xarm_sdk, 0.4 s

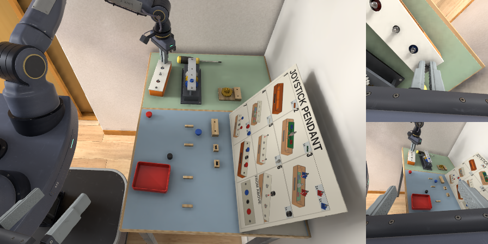R 330 -192 1121, 32 89 -32, 90 -18 40, 110. L 442 493 851, 1 0 -100, -65 76 0, 7. Base. Camera 543 -302 1524, -1 57 -82, 100 4 1
right.set_servo_cartesian([329.7, -191.7, 1121.5, 128.1, -59.0, 126.4])
right.set_gripper_position(850)
left.set_servo_cartesian([441.6, 492.6, 850.8, -179.8, 0.4, -139.6])
left.set_gripper_position(56)
base.move(0.0, 0.0, 0.0)

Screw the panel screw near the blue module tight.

right.set_servo_cartesian([330.1, -191.3, 1121.4, 128.1, -59.0, 126.5])
left.set_servo_cartesian([441.9, 492.0, 845.2, -179.8, 0.0, -153.7])
left.set_gripper_position(1)
base.move(0.1, 0.0, 0.0)
